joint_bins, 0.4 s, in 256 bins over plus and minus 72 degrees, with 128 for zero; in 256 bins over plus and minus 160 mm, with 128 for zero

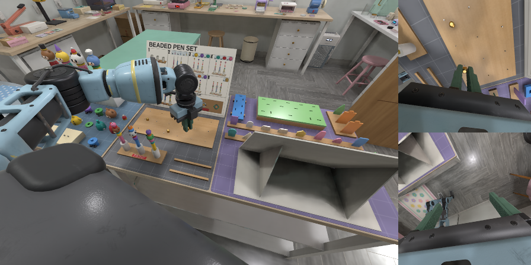R joints 25 116 19 103 119 -99 20, 390 -467 352, 0 0 -100, 0 -100 0, 110. L joints 107 49 -88 93 83 -85 114, 538 295 62, -1 0 -100, 94 -34 -1, 12. Torso joints 402. Base. Head 30 48. Camera 184 39 515, 58 33 -74, 50 -87 0

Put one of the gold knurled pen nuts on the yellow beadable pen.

128 128 128 128 128 128 128 255 138 146 134 153 137 116 171 21 127 128 128 128 128 128
